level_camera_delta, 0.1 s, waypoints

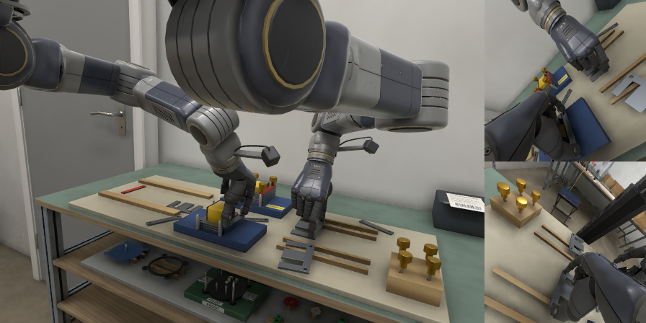R 182 294 664, 7 99 12, -47 14 -87, 46, tips 15 5 124, 15 88 125, 6 44 74, -10 41 66, -22 39 59. L 0 268 632, -10 99 5, -47 0 -88, 48, tips 15 -4 124, 15 -90 126, 6 -44 74, -10 -41 65, -21 -39 59. Base. Camera 329, 1 23 97, 100 -4 0

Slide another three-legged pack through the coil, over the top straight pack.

R500502501500500500495t500505500i500494500m500500499r500500499l500500500 L506499497502500504501t500500500i500499500m500500500r500500500l500500500 B500500500
